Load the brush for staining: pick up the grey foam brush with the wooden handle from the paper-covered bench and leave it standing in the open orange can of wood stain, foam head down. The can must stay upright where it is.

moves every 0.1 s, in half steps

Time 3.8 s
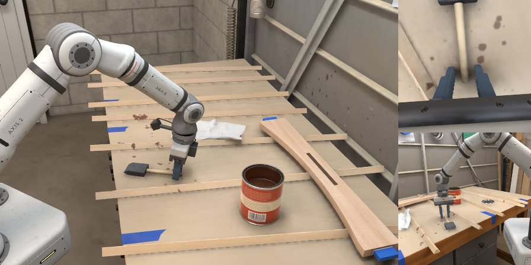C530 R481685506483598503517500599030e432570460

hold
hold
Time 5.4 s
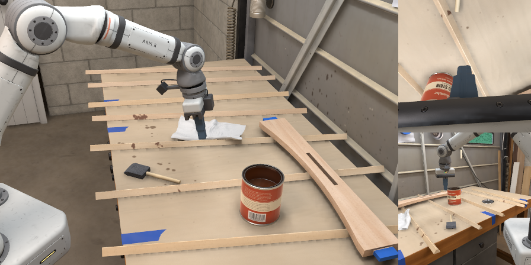C530 R501645495517599498518499598000e420554448

R507496496498500496500
hold
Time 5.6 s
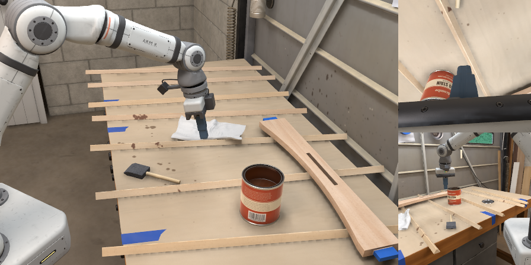C530 R502645495517598497518500598000e420554448

hold
hold
hold
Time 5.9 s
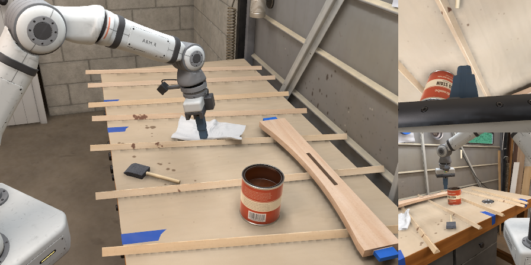C530 R501645495518598497518500598000e419554448

R468516507502504508540
R437534516506510517500
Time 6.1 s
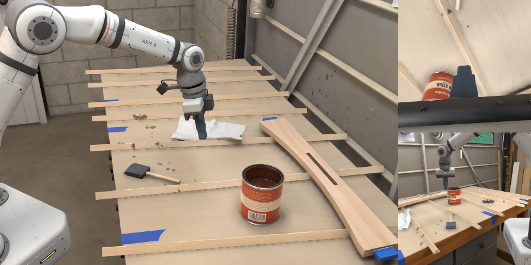C530 R499647496515599497519500598000e419554448

R417542522506512521500
R409544523507512523500
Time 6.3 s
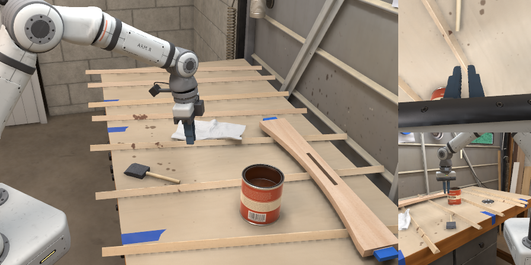C530 R490651498507600499523499597014e418553449

R406548523508514525500
R413552519509516527500
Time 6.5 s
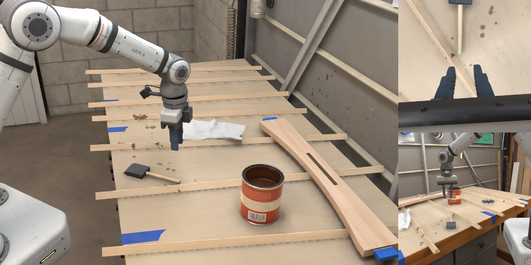C530 R479657500498600502528499596032e416553449

R439556513508514525500
R465552506505510520500
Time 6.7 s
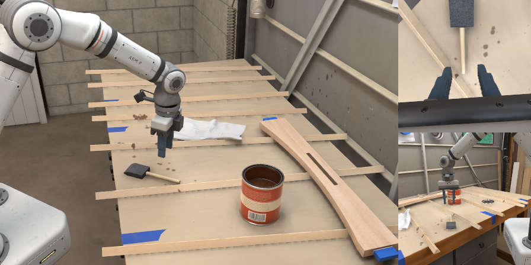C530 R472663502489599505534499594040e417554450

R487532502504506512500
hold
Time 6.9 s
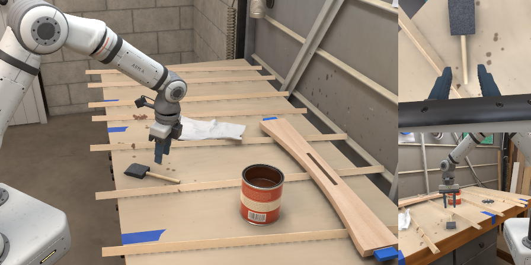C530 R470667502484599506536500593040e419555451

R500498500
hold
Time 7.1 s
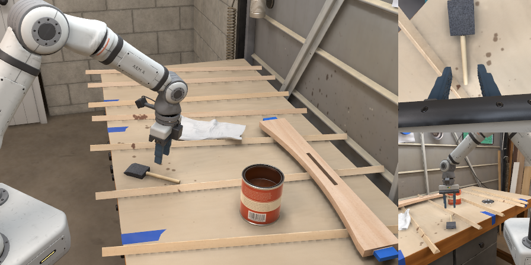C530 R470667502484598507537500593040e419556451

R502502499500500500481
R514522493
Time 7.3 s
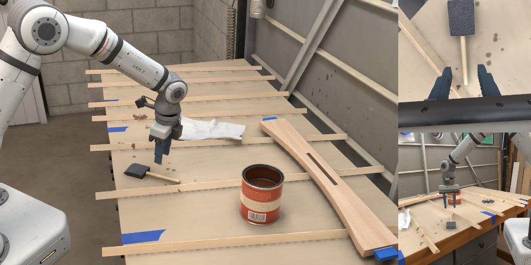C530 R470667502484598507536500593040e419556451

R525542487500502500500
R527558487
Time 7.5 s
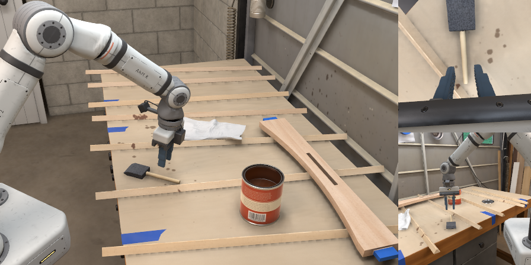C530 R473671500484598507537500593025e422558452

R520562490498502501500
R510554493500502500500
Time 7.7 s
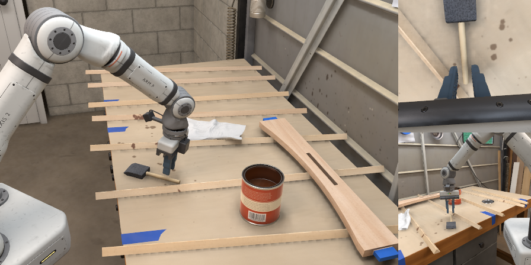C530 R475678499484598506538500593021e426562454

R505542497
R501528497
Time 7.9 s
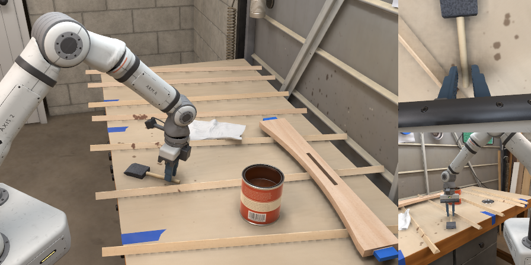C530 R476683499484598507538500592021e428564455

R500516500
R500508500
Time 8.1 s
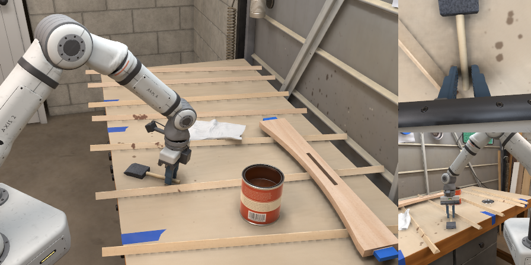C530 R476685499484598507538500592021e429565455

hold
hold
R500500500500500500479
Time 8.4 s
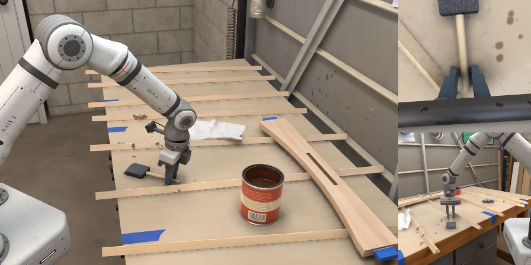C530 R476685499484598507538500592021e429565455

hold
hold
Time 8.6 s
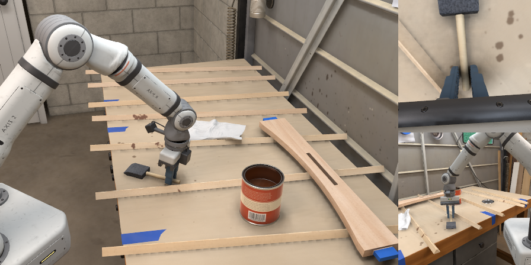C530 R476685499484598507538500592013e429565455

hold
hold
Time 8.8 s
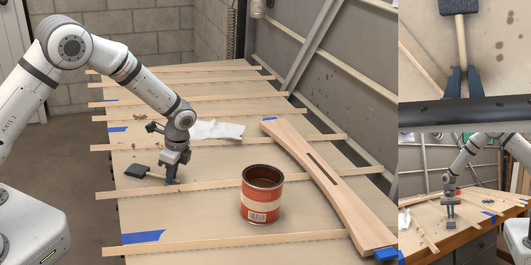C530 R476685499484598507538500592010e429565455

hold
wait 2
R504470498497500495500
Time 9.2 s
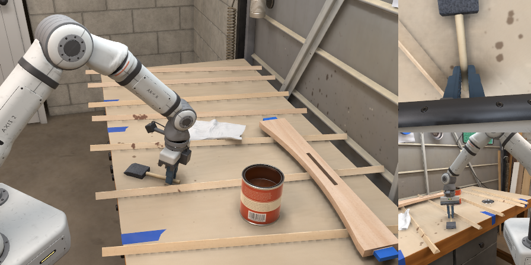C530 R476685499484599506538500592010e429565455

R511438495495500489500
R522414487492500484500
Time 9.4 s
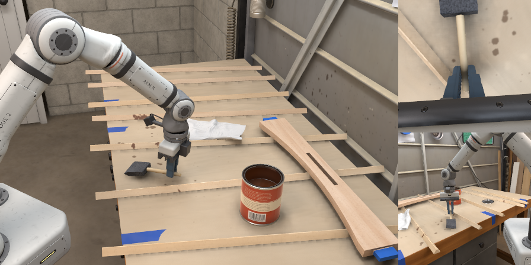C530 R478677498490599504538500592011e426561454

R536406482492500479500
R548404476491500478500
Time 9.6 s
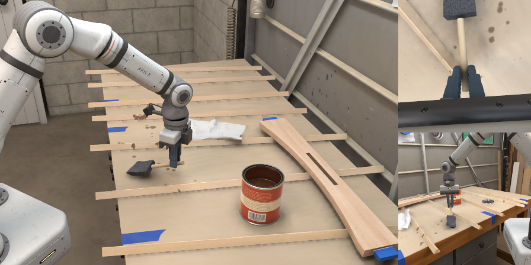C530 R481667496497600501538500592011e422557451

R559404470491498478500
R567410464490500476500
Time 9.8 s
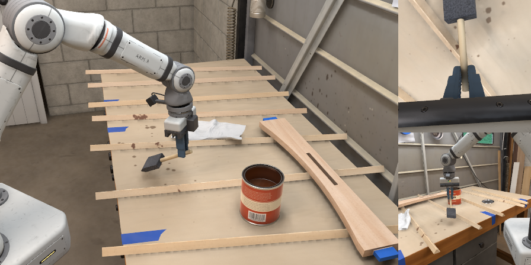C530 R489657493506600498537499593010e419554448

R567420464488500477500
R569424463488500477500
